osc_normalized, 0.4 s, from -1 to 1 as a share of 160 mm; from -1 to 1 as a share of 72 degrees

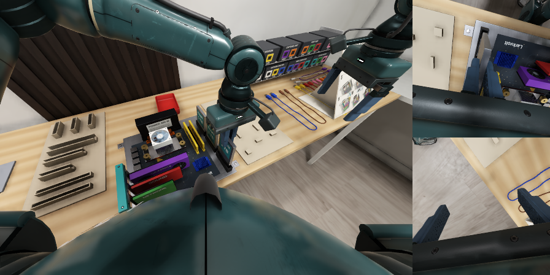R 423 -356 201, 1 0 -100, 100 3 1, 110. L 348 -59 125, 0 0 -100, -45 89 0, 8. Base. Head 0 50. Camera 106 0 426, 64 0 -77, 0 -100 0

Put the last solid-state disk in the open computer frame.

[0.000, 0.000, 0.000, 0.000, 0.000, 0.000, -1.00, 0.000, -0.002, -0.029, 0.000, -0.003, 0.000, 1.00, 0.000, 0.000, 0.000, 0.000, 0.000]
